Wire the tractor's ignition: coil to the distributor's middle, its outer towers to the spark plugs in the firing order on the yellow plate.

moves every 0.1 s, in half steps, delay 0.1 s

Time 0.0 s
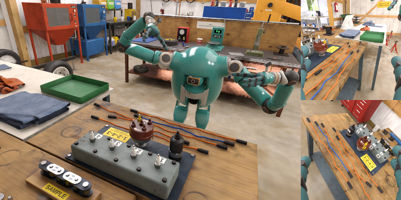C526 R507549523519549415419459458126t500425646i512574647m488574647e451571603 L610580473400508506507505600126t500575645i512426647m488426647e687636510

hold
R501494502 L500494500
R502480504498500501500e502482504 L501478502498500501500e501480502
R502462505e501466508 L502460504e502460505
R501448506498500501500e505450515 L502448504498500501500e502446505
R500446504e508442523 L501444502e502444504
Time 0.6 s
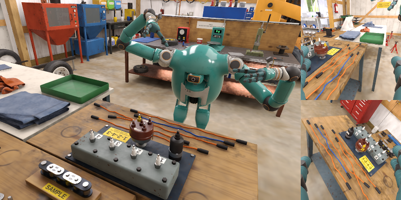C526 R507541524519548415419458458126t500425646i512574647m488574647e452564605 L610572474400507506507507600126t500575645i512426647m488426647e687628510

R502450504e508446523 L499450503e501446506
R501458502498500501500e505452520 L501458502498500501500e500452511
R501458502e506452524 L501458502e499452512
R499460503e508450527 L501458502e497450512
R501458502e510444533 L501460502e498450516
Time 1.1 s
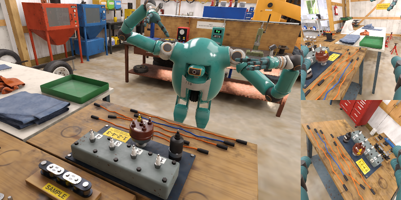C526 R508527525519547414420457459126t500425646i512574647m488574647e454549612 L610557475400506507507508599126t500575645i512426647m488426647e687614512

R500464500e514440540 L500464500e499450518
R498470496502500499500e520432555 L498470496e498452521
R494484492504500498500e517440547 L499486494503498497500e496458526
R492498488504500498500e501478508 L498506490505500498500e498476521
R497510488e493504485 L497514493504500498500
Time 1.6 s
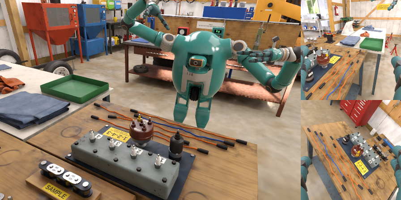C526 R507521524519548415420458458126t500425646i512574647m488574647e457535622 L610552474400507507507507600126t500575645i512426647m488426647e686602518

hold
hold
hold
hold
L500496500
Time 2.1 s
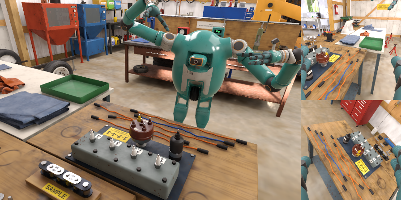C526 R507523523520549415419459457126t500425646i512574647m488574647e456536620 L610554474400508506507505600126t500575645i512426647m488426647e686603518

hold
hold
hold
hold
hold
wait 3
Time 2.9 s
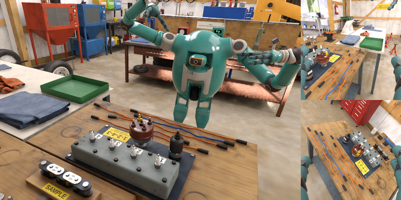C526 R507523523520549415419459457126t500425646i512574647m488574647e456536620 L610553473400508506507506600126t500575645i512426647m488426647e686603518

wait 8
R498504501503500503500t500502500i500498500m500498500 L498502501499500494500t500497500i500503500m500503500
R495510502509500505500t500511500i500489500m500489500 L496506502499500487500t500489500i500511500m500511500
R490520502515498509500t500512500i500488500m500488500 L493510503496502476500t500488500i500512500m500512500
R486530504522494514500t500510499i500489499m500489499 L489514505493504466500t500490500i500511500m500511500
R483540506528494518500t500507499i500490499m500490499 L485518507492504458500t500493500i500511500m500511500
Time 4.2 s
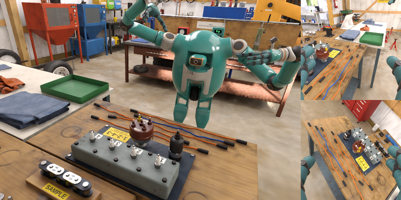C526 R506526523518557420422458453109t500436646i512562647m488562647e455537614 L609555474402521507509507599109t500564646i512438647m488438647e689596515

R479548507533494520500t500506500i500489500m500489500 L482524508491504451500t500494500i500511500m500511500
R478552510533494520500t500506500i500488500m500488500 L481526511490504449500t500495500i500511500m500511500
R477556512533494520500t500506500i500488497m500488497 L481528511490502449500t500494499i500511498m500511498
R475558513532494523500t500508500i500488493m500488493 L479530512490502449500t500493500i500511494m500511494
R475562513532492523500t500508500i500487486m500487486 L477532512490504449500t500492499i500512488m500512488
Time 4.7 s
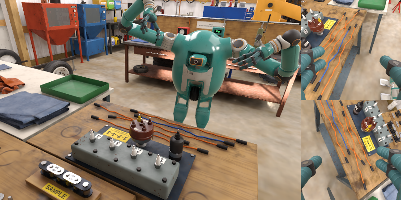C526 R499542526508583444435462435078t500447646i512542643m488542643e455539604 L604564477425566506516509598079t500553646i512457645m488457645e688578508

R474566511531492521500t500509498i500488487m500488487 L477534512490504449500t500491498i500513486m500513486
R474568511531494521500t500509495i500489492m500489492 L477538512490504449500t500491495i500511490m500511490e464446472
R475572513531494521500t500509491i500490497m500490497e499506483 L475542513489504450500t500491491i500510495m500510495e468438477
R476576515533494520500t500511487i500494499m500494499e500500491 L475544513489504452500t500490488i500509498m500509498e465434481
R474578516531494521500t500511489i500495499m500495499e500502491 L475548513491504451500t500488489i500505500m500505500e457434482
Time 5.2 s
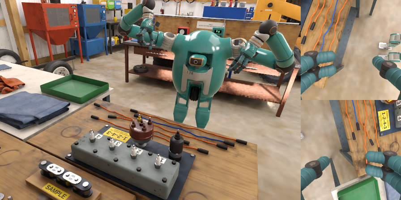C526 R493560530494595468446470421048t500461639i512526631m488526631e455541599 L599575479459591501524509597049t500539639i512473631m488473631e678562501

R473582514531494521500t500509494i500497500m500497500e501504488 L473552514491504451500t500491493i500504500m500504500e445440481
R473590514533494520500t500507498e500508485 L473558514490504449500t500493497e435448481
R473590514531492519500t500506499e501508482 L473560514489504450500t500495499i500501500m500501500e426454483
R473592514531492519500t500506500e502508479 L473562514489502452500t500495500e417458487
R473594514531494519500e503512472 L474564516491502451500t500495500i500501500m500501500e408464491
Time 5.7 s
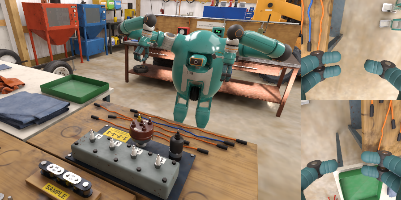C526 R484586535475597499456488411030t500475629i512522631m488522631e455543595 L592592483509599492531504595030t500526629i512478631m488478631e660548497

R475586513526494519500t500502500e505512472 L477560512491504456500t500494499i500503499m500503499e409466497
R479578512523494516500e503516472 L481556511492504462500t500499500i500501500m500501500e416472503
R486556508516496512500e503516477 L486540508495502474500i500499500m500499500e436482504
R492534506512498508500e503508483 L492524506497500484500e458490504
R497516503e501500493 L497512503499500492500
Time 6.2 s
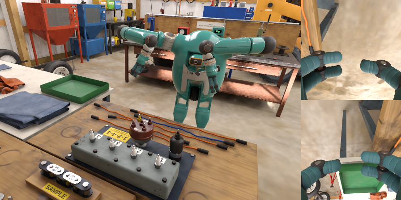C526 R479603537462591516460499408027t500477630i512522631m488522631e456547588 L589603486538591486534500594026t500523629i512479630m488479630e640542497

hold
hold
R500498500
hold
B506498498
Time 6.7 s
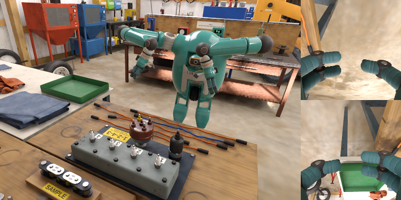C526 R479605538461591517461500408027t500477629i512522631m488522631e456546588 L589604486540591486534500594027t500523629i512478630m488478630e639542497

B517496494
B529493489
B540490485
B550487482
B556485479
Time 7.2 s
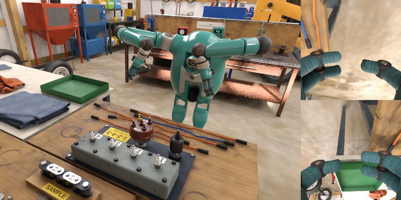C526 R469605530462591518457500410027t500477629i512522631m488522631e446546579 L577604474539591484537500593027t500523629i512478630m488478630e626542480

B560484478
B562484477
B562484477
B558485478
B553486480
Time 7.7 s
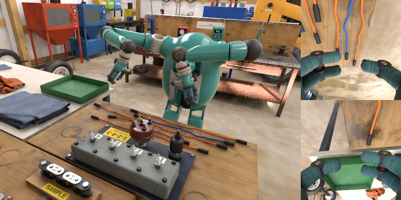C526 R445605511464591521450500413027t500477629i512522631m488522631e427546563 L548605447538591481545500589027t500523629i512478630m488478630e597542449

B545488483
B536491487
B525494491
L503498503 B513497495
hold
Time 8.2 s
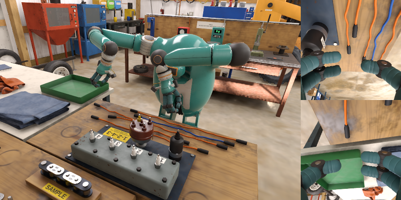C526 R429605501465591523445501416027t500477629i512522631m488522631e416546555 L528605431537591479550499587027t500523629i512478630m488478630e581542433

hold
hold
hold
hold
hold
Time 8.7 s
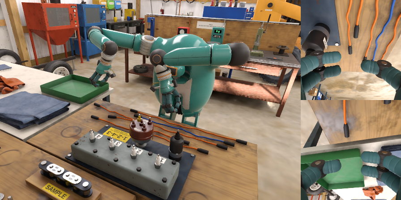C526 R430605502465591523445500416027t500477629i512522631m488522631e416546555 L529604432537591479550500587027t500523629i512478630m488478630e581542433

hold
hold
hold
hold
R500508500 L500508500
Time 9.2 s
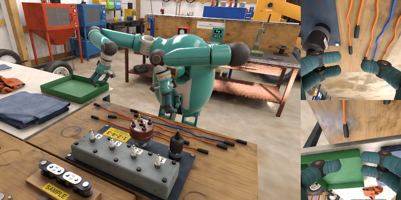C526 R430605501465591523445500416027t500477629i512522631m488522631e416546555 L529604431537591479550500587027t500523629i512478630m488478630e581542433

R501518502 L501518502e498496501
R503534501 L501534502e495494502
R501544502 L503544501e496506500
R501548502 L503548501
R503546503 L503548501
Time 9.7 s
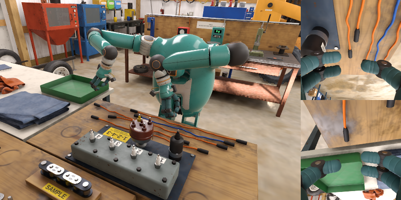C526 R430614502465591523445500416027t500477629i512522631m488522631e415550554 L529614432537591479550500587027t500523629i512478630m488478630e580544433

R503536501500498500500 L503538501
R501524502 L502524499
R501512502 L500512500
R500504500 L500504500
hold
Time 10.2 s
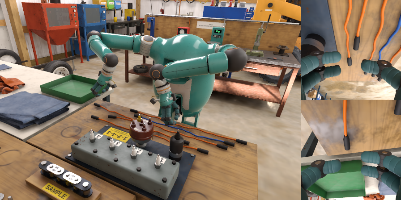C526 R430620502465591523446500416027t500477629i512522631m488522631e415553553 L530620432537591479550500587027t500523629i512478630m488478630e579547433

hold
R497506503 L506508499
R493516510498500501500 L513518499
R489530516496500502500 L521532497502500499500
R487538519 L529540496504500498500
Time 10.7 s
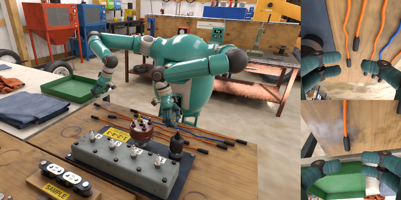C526 R429623504464591522446499416027t500477629i512522631m488522631e415554556 L532623432537591480550499587027t500523629i512478630m488478630e581549432

R486542522497500503500 L533546496
R485542520 L533546496504500498500
R487542519496500502500 L531546497503502497500
R487542519496500502500 L529544496
R489540516 L521540497502500499500
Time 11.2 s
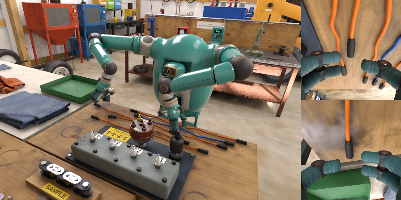C526 R425635509462590520446495416027t500477629i512522631m488522631e414557561 L541636431539590482550496586027t500523629i512478630m488478630e587556430

R493534510498500501500 L513536499
R497526503 L507528501
R498518501 L505520506
R500510500 L508510512
L510504517
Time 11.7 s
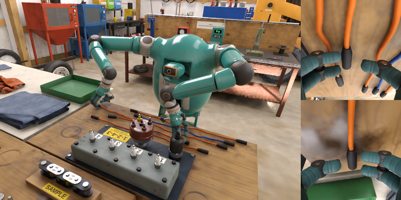C526 R424641510462590519446495416027t500477629i512522631m488522631e414560561 L543642432539590482550495586027t500523629i512478630m488478630e588559430

R502502499 L509500516
L507500510
hold
hold
hold
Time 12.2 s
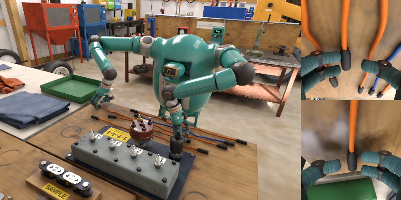C526 R424642510462590519446495416027t500477629i512522631m488522631e414560561 L545643434539590482550495586027t500523629i512478630m488478630e589559430

R500502500 L500502500
R500504500 L497506499500498500500
R500510500 L497510499502496499500
R500512500 L497512497502496499500
R500510500 L497510497500496500500
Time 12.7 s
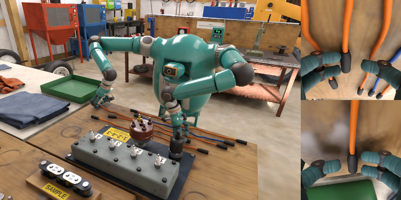C526 R424643510462590519446495416027t500477629i512522631m488522631e414561561 L544644434539590484548494587027t500523629i512478630m488478630e588561430

R500506500 L499506498
L500506500
L500504500502500499500i500499501
hold
hold
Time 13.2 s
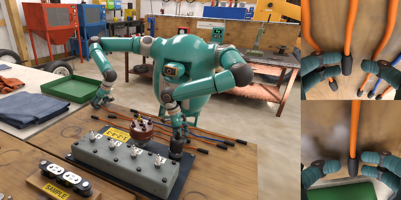C526 R424644510462590519446494416027t500477629i512522631m488522631e414562560 L544645434539591484547495588027t500523629i512479630m488478630e588561430

Rt500504500i500495500m500495500 Lt500495500i500504501m500505500
hold
Rt500504500i500495500m500495500 Lm500505500
Rt500503500i500495500m500495500 Lt500497500i500505500m500505500
Rt500503500i500495500m500495500 Lt500497500i500505500m500505500
Rt500503500i500495500m500495500 Lt500497500i500505500m500505500
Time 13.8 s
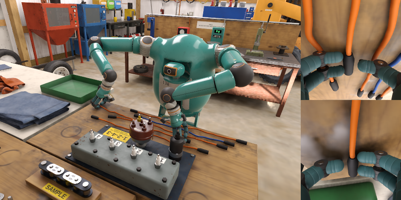C526 R424644510462590519446495416015t500483630i512515630m488515631e414562560 L544645433539591484547495588016t500517629i512482631m488486631e588561430

Rt500504500i500495501m500495500 Lt500497500i500505500m500505500
Rt500501500i500498501m500495500 Lt500497500i500505500m500505500
Rt500503498i500498499m500497498 Lt500502500i500506500m500500499
Rt500511492i500491494m500490493 Li500506499m500500499
Rt500519486i500485490m500485489 Li500506499
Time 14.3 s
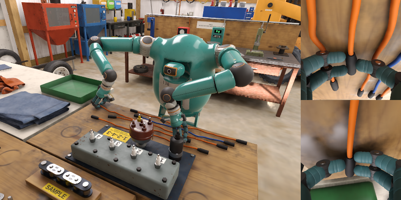C526 R424644510462590519446495416010t500484630i512511630m488512631e414562560 L544644433539591484547495588012t500517630i512486631m488488631e588561430

Rt500520485i500484490m500482488 Lt500499500i500501499m500501500
Rt500519487i500485492m500483490 Lt500490495i500507496m500507497
Rt500516490i500488494m500485492 Lt500483489i500513492m500513492
Lt500479485i500518490m500518489
Rt500516489 Lt500479485i500518490
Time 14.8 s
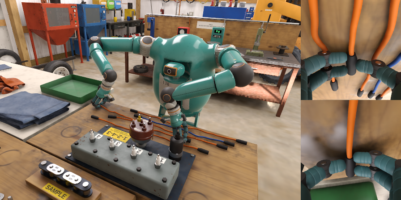C526 R424644510462590519446495416009t500485630i512511630m488512631e414562560 L544644433539591484547495588010t500515629i512487630m488488631e588561430

R500498500 L503504501
R500492500 L503498501t500478484i500518489m500519488
R500482500 L503488501t500478483i500519489
R500470500 L503474501
R500464500 L500462500
